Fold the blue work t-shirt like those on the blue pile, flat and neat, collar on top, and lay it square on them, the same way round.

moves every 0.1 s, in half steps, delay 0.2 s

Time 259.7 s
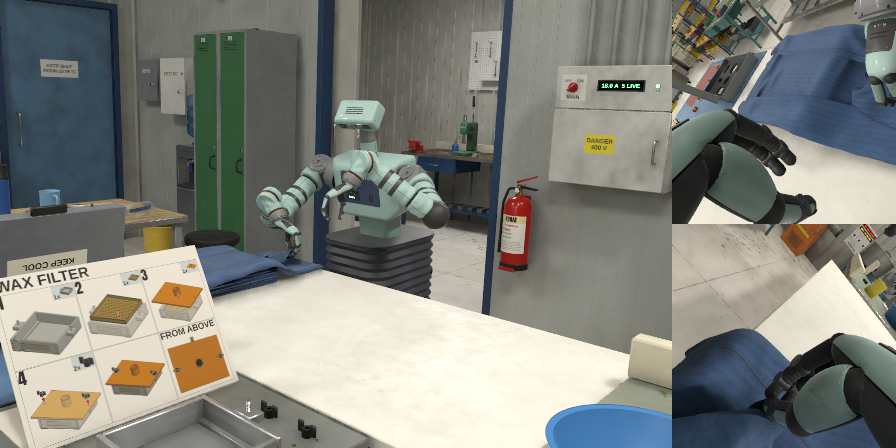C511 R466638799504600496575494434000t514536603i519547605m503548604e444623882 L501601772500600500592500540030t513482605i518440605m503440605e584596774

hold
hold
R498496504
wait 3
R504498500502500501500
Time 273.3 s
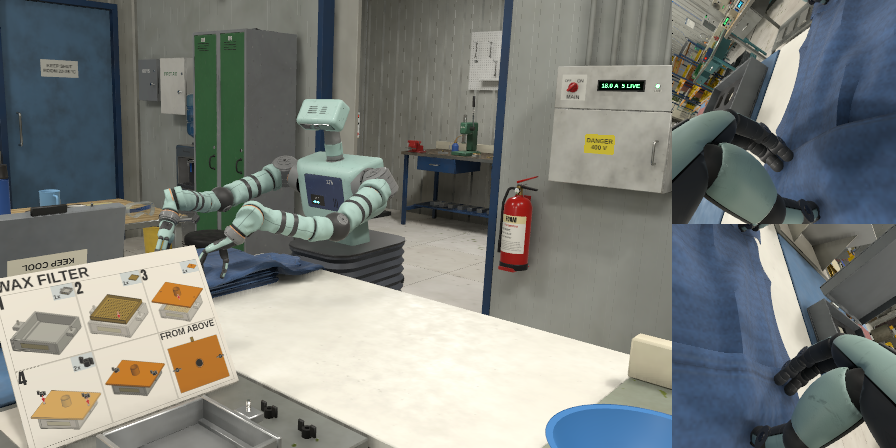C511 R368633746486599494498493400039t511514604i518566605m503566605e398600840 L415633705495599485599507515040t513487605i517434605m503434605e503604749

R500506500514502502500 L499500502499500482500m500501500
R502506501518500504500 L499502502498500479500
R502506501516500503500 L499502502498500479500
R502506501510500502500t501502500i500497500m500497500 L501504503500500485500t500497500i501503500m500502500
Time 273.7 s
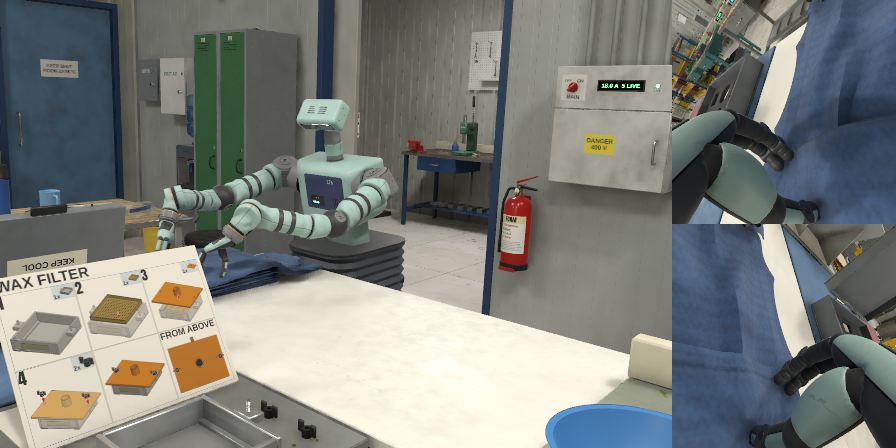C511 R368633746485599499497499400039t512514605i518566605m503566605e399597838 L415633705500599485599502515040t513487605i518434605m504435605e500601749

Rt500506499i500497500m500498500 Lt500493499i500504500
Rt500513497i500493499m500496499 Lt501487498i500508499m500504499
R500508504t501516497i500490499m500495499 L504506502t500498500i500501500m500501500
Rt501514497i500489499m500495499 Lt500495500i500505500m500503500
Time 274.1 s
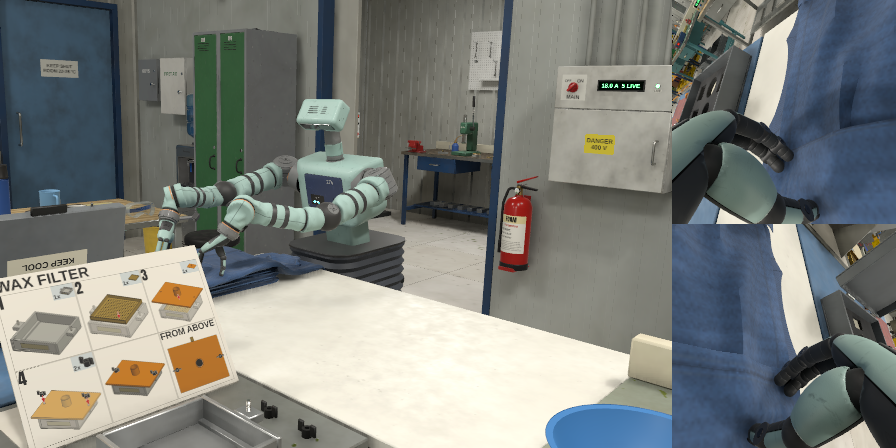C511 R368633746483598506498505400036t513515605i517565605m503564605e402593834 L415632705509598484599494515036t513484605i517435605m504436605e496596751

Rt501510498i500488498m500495499 Lt501491498i500510499m500505499
Rt500507498i500489498m500495499 L504506502499500497500t501485496i500513498m500506499
R502506505t500503500 Lt501487496i500514498m500506499
Rt500503500m500497500 L505504503t501491497i500512498m500505499
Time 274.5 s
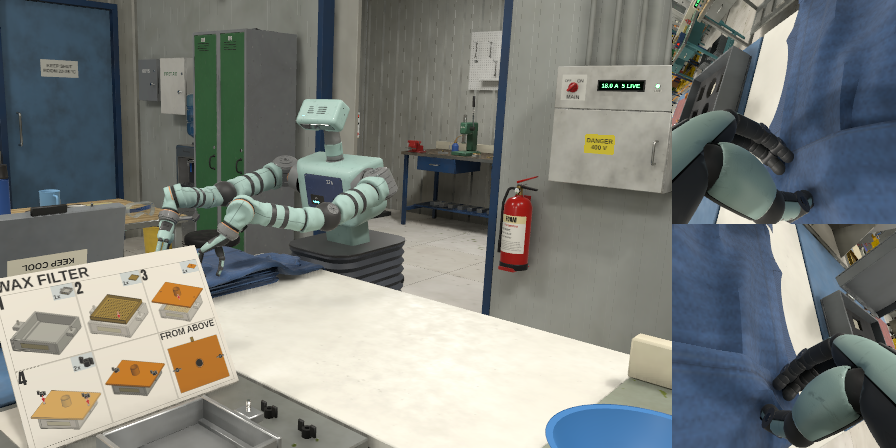C511 R368633746483598505498505400014t514531602i517558604m503559604e402593834 L414632705509598484599494515025t513476604i517436605m504440605e496596751

Ri500495500m500497500 Lt500494498i500509498m500505499
R502502505t500501500 Lt500498500i500506499m500503500
Rm500498500 Lm500502500
Lm500502500
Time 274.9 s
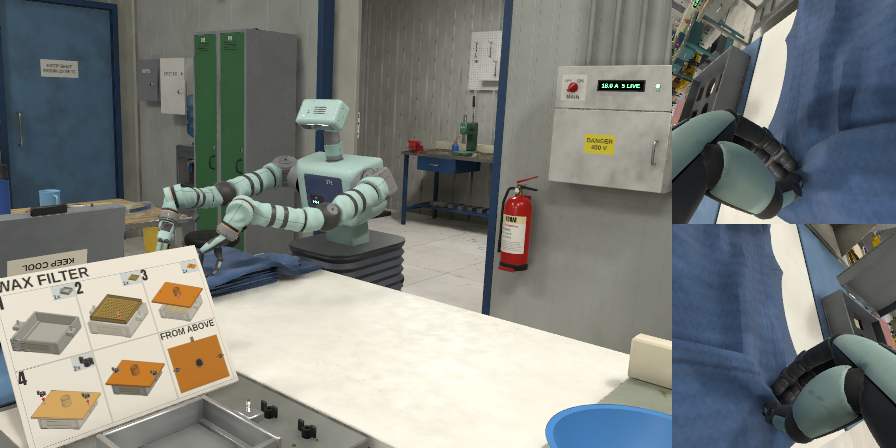C511 R368633745483598506498506400007t514534601i517553604m504554604e402593834 L414633705509598484599493515003t514463600i517448603m504447603e496597751

Rt500502499i501496499m500498500 L503500503t500498500i500504500m500502500
Rt500507497i500493498m500496499 Lt500496499i500505499m500503500
R504502506
R505502504t501507498i500494499 Lt500496499i500505499m500503500
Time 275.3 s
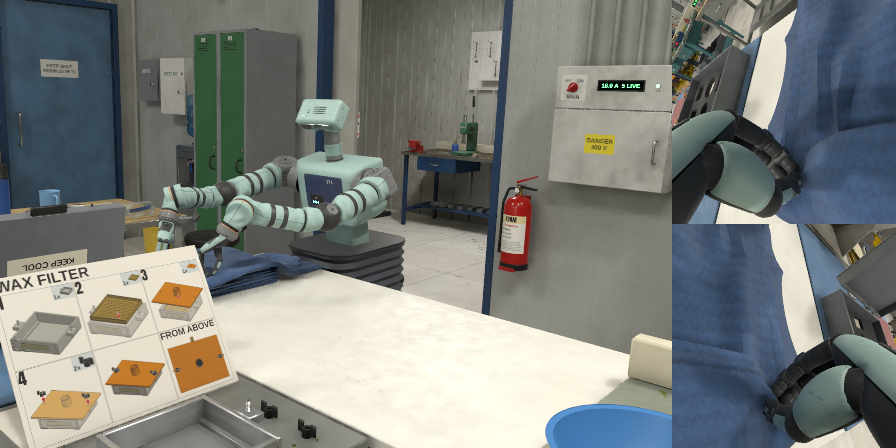C511 R368633745483598506498506400003t514535601i517550603m504552604e402593834 L414633705510598484599493515000t514462600i517451603m504450603e496596751

Rt501507498m500498500 Lt501495499i500506499
Rt501508497i500493498m500497499 L505500504m500503500
Rt501509497 Lt501494498i500507497m500503499
Ri500492497m500496499 Lt501493497i500508497m500503499
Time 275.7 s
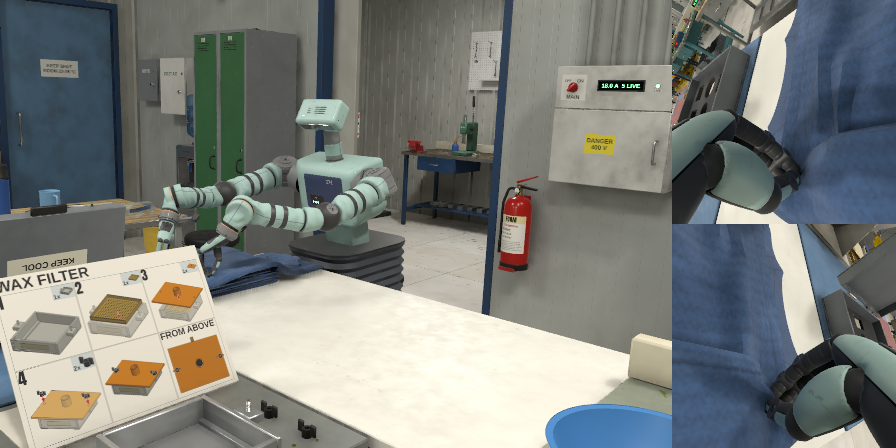C511 R368633745483598506498506400000t514537601i517548604m503550604e402593833 L414633705510598484599493515000t513460600i517452604m504453604e496596751

R505502504
Rt501509496m500495499 L503500503i500508497
Rt501510496 Lm500502499
Ri500491497 Lt502493497i500508497
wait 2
Rm501495498
R505500503 L503498503
R505498503 L502496505
R508492502 L499492506i500508497
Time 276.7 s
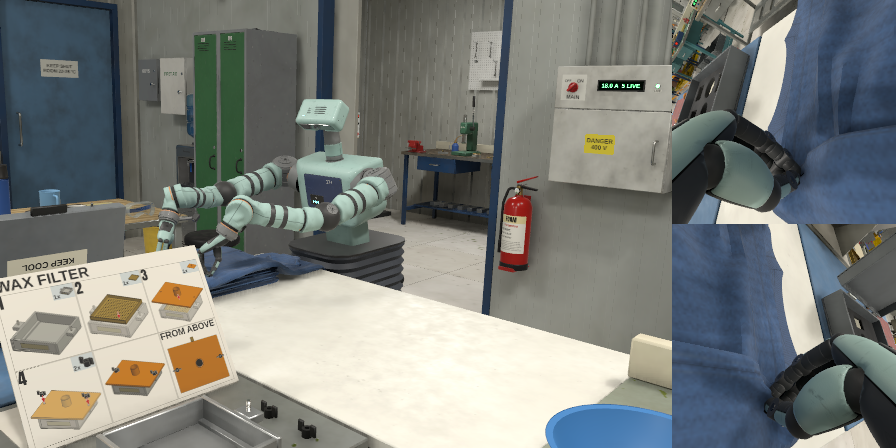C511 R368633745483598506498506400000t514536602i518548604m504549605e402593833 L414633705510598484599493515000t513459601i517453604m504455603e495596751

R510488498 L498486508
R510484498 L498482510
R512480499 L496480509
R511482501 L496482509t502493497m500502500
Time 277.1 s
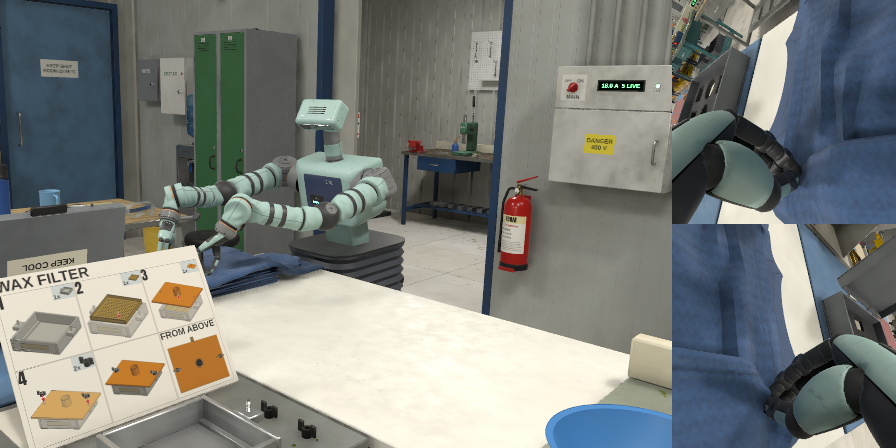C511 R369632744483598507498507400000t514536602i518548604m504549605e402592833 L413631706510598484599492515000t513459601i518453604m504455603e495596751

R509484500 L498484510t500508504i500498501m500498502
R508488502 L500488509t500505504i500501501m500501502
R505490503 L501492507m500503501
Lt500499501i500503500m500504500
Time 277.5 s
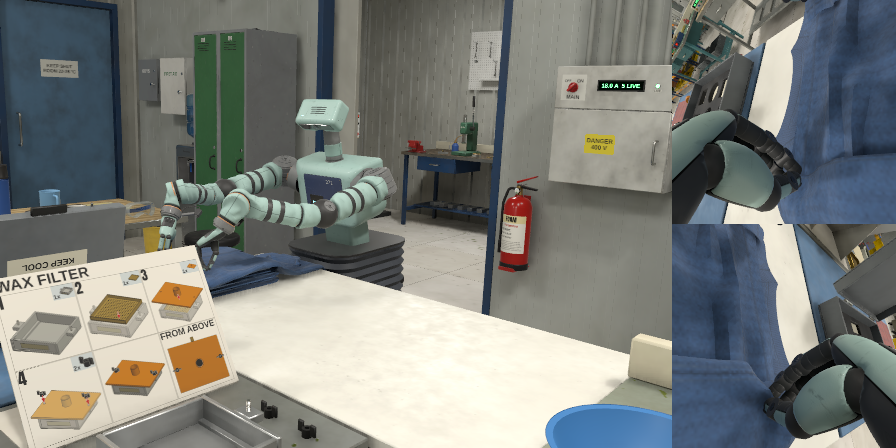C511 R371629743483598507498507400000t514536602i518548604m504549605e403591832 L412628707510598484599492515000t513462603i518452605m504454604e494594752

R505496504 Li500504500m500503500
L503496503i500504500
Lt500496498i500502499
Lt500494498i500502499m500502499
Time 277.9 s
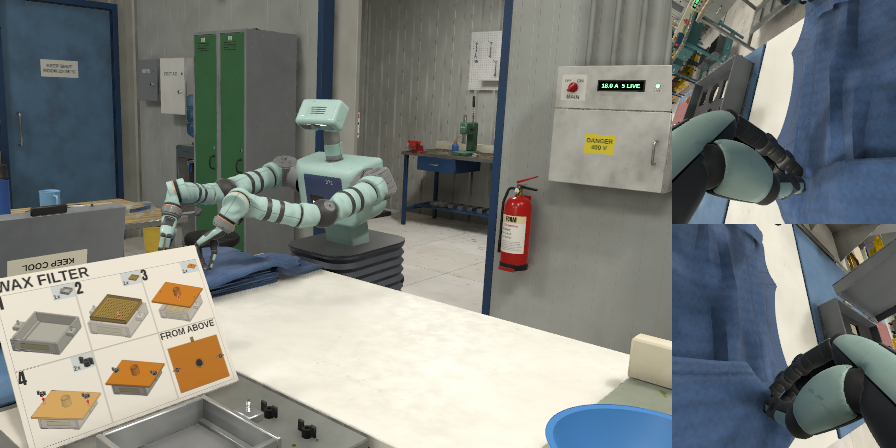C511 R371628743483598507498507400000t514536602i518548604m504549605e403590831 L411628708510598484599492515000t513464605i518455606m504457605e493594752

hold
L505496504t500496499
L505496504500502500500t500500499i500500499m500498500
L506496505499504502500t500503500i500499500m500497500
L508494506499508502500t500510500i500493500m500491500
L510496507501510503500t500505500i500498500m500496500
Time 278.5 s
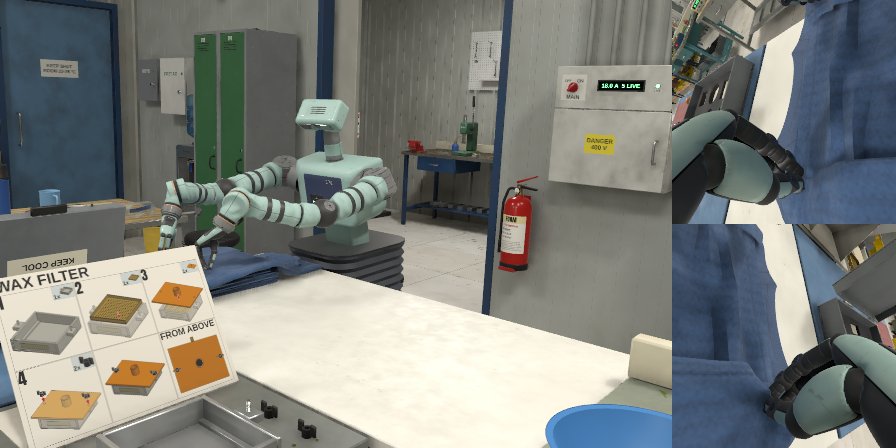C511 R371628743483598507498507400000t514536602i518548604m504549605e403590832 L411628708510598484599492514000t513463604i518455605m503457605e493594752

L512496508501510503500t500509500i500494500m500492500
L512496508499510502500t500504500i500498500m500497500
L509496509499512502500t500508500i500492500m500492500
L510496507501512503500t500503500i500497500m500497500
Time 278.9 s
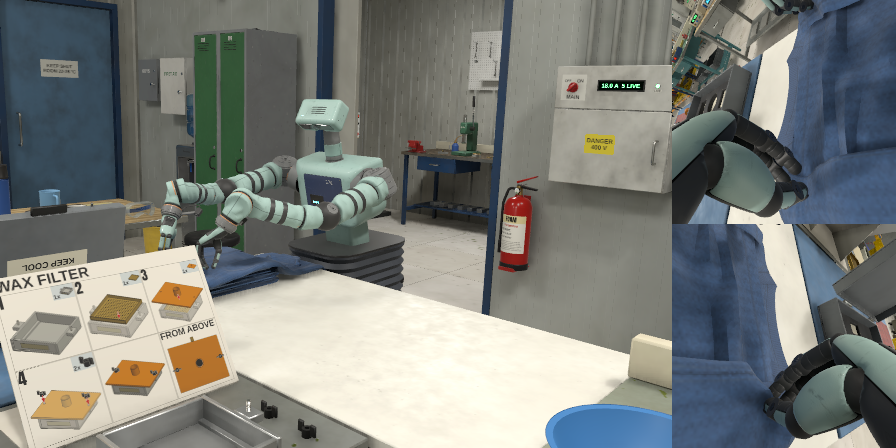C511 R371628743483598507498507400000t514536602i518548604m504549605e403590832 L413627708507598483600494508008t512471604i518450605m503451605e496596750

L510496507501512503500t500507500i500493500m500493500
L508496506501512503500t500511500i500489500m500489500
L507496508501512503500t500513500i500487500m500487500
L507498508499510502500m500491500
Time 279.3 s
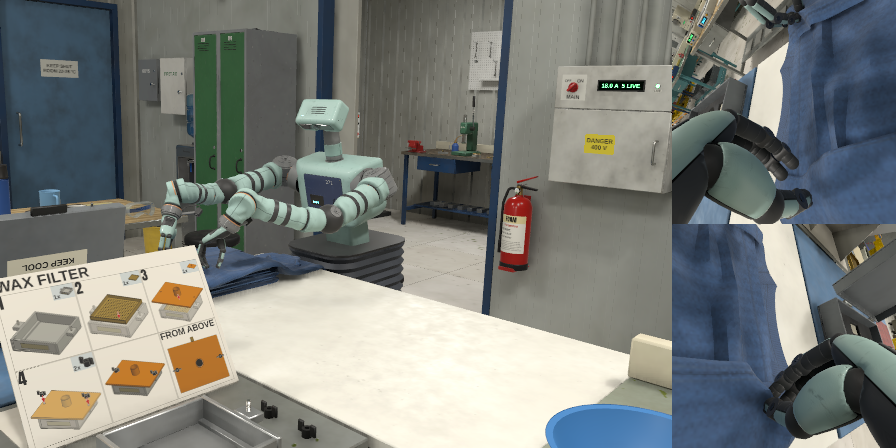C511 R371628743483598507498507400000t514536602i518548604m504549605e403590832 L414627709504598483600496499020t512477604i518444605m503444605e498598749

L507500508499508502500
L506504507501508503500
L505514504
L505522504
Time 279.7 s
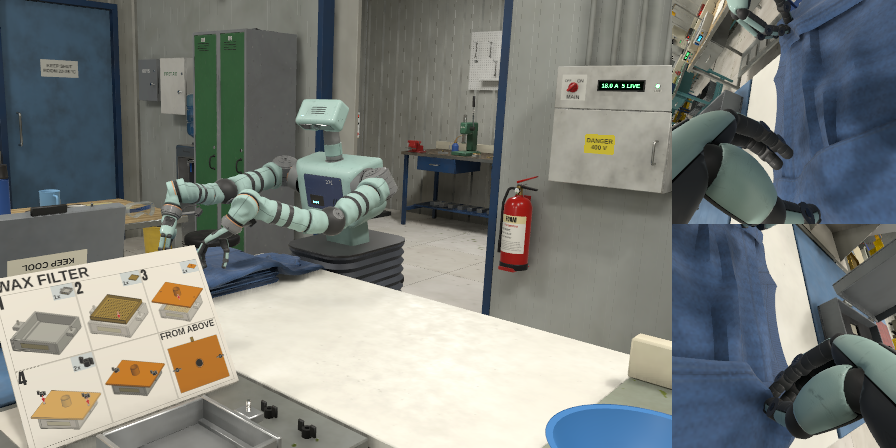C511 R371628743483598507498507400000t514536602i518548604m504549605e403590832 L415628710501598482600498491045t512489604i518432605m503432605e500599749

L504520506
L504514506
hold
hold
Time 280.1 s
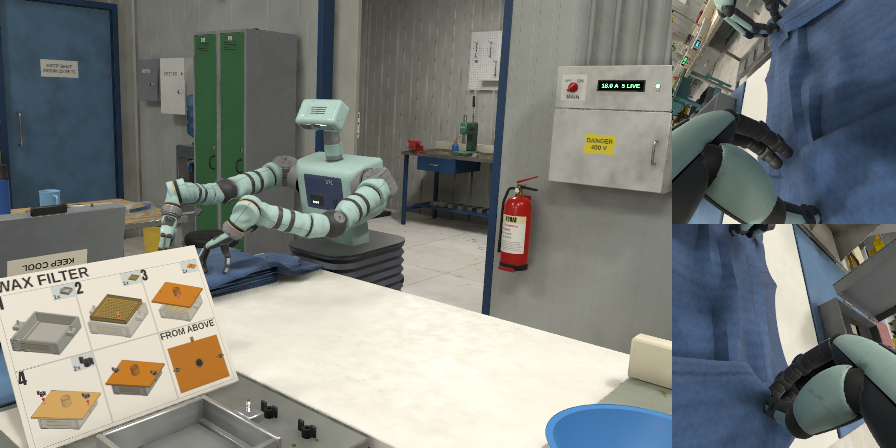C511 R371628743483598507498507400000t514536602i518548604m504549605e403590832 L416632711500599483599498489046t512490604i518431605m503431605e501602749

Lt500498500i500501500m500501500
Lt501496500i500502500
Lt501490500i500506500m500503500
Lt501486498i500510499m500505499
Lt501486498i500510499m500505499
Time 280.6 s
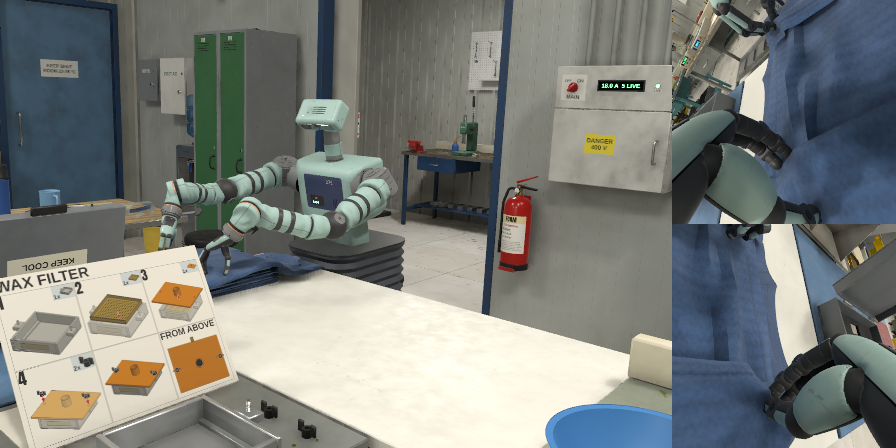C511 R371628743483598507498507400000t514536602i518548604m504549605e403590831 L416633711500599483599499489044t512489604i518431605m503432605e501603749

Lt501488498i500510499m500506499
L501498503t500494499i500505500
Lm500504500
Lt500501500
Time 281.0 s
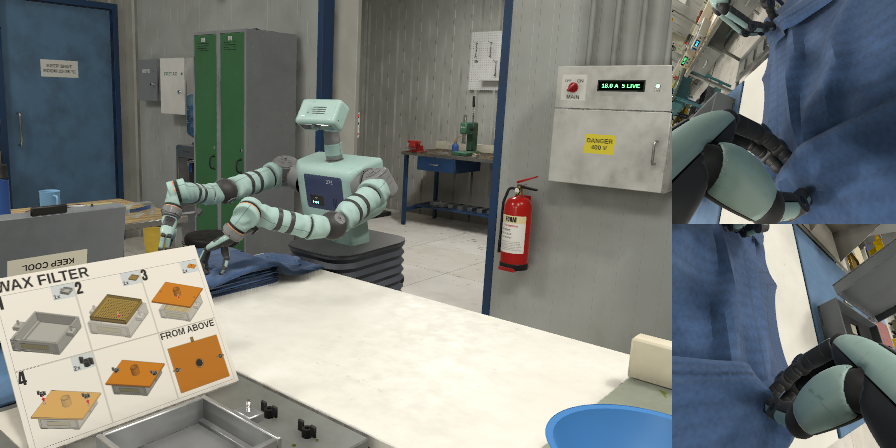C511 R371628743483598507498507400000t514536602i518548604m504549605e403590831 L416633711500599483599498489023t513475603i518441604m503438604e501603749

Lt500501501
Lt500503501i500499500
Lt500505502i500499501m500502501
Lt500500501i500501500m500500501
L503498503t500494499i500505499m500502500
Lt501492498i500506499m500503499
L501498503t501495499i500503500m500502500
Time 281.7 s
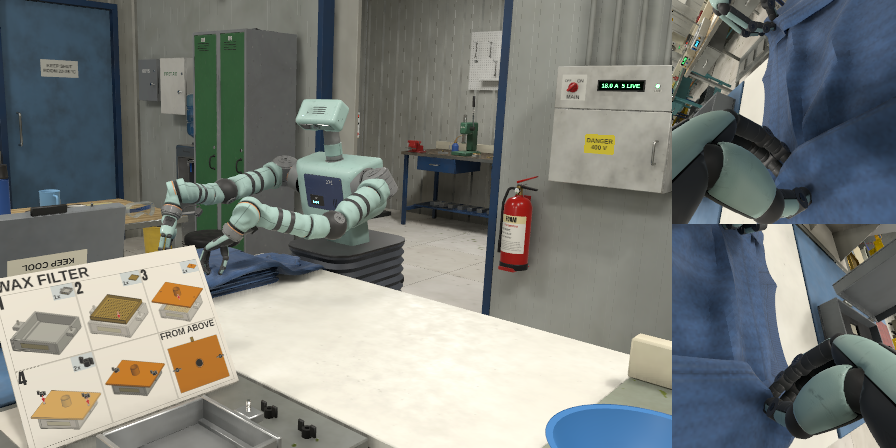C511 R371628743483598507498506400000t514536602i518548604m504549605e403590831 L416633711500599483599498489019t513475604i518444605m503442605e501602749

Lt500498500m500501500
Lt500497500i500502500m500501500
Lt500496499m500502499
Lt501490497i500506498m500504499
Lt501488496i500507498m500505499
Lt502487495i499508497m500505499
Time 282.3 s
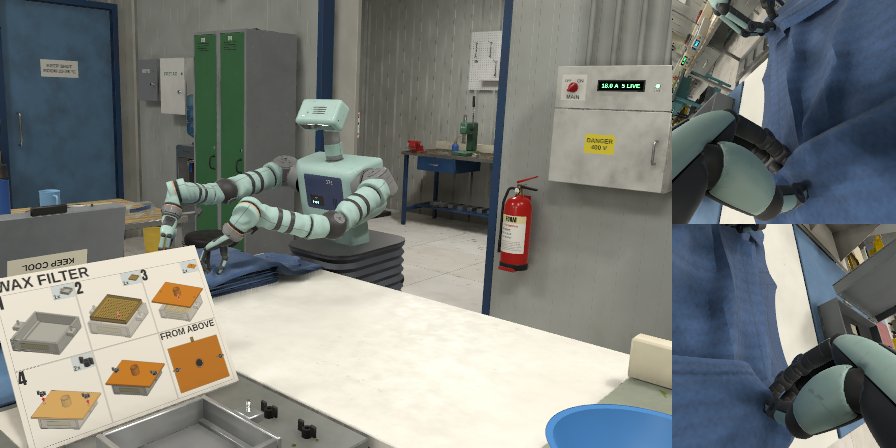C511 R371628743483598507498507400000t514536602i518548604m504549605e403590831 L416633711500599483599498489011t513471603i518449605m503445605e501602749

L502496505t501489496i499507498m500504499
hold
Li500508497m500503499
Lt502489496i500509497
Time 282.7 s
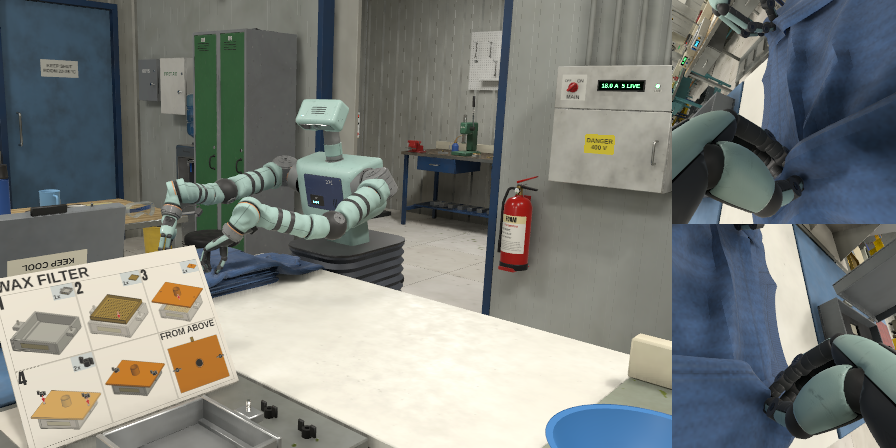C511 R371628743483598507498507400000t514536602i518548604m504549605e403590831 L415633711500599483599498489001t513464602i517452604m503449604e501603749

Lm500504499
hold
Lt502488495
Li499510497m501504499
hold
Li500510496
L500496504t502487495i500510496m500504499
L500494504
L499492506m500505498
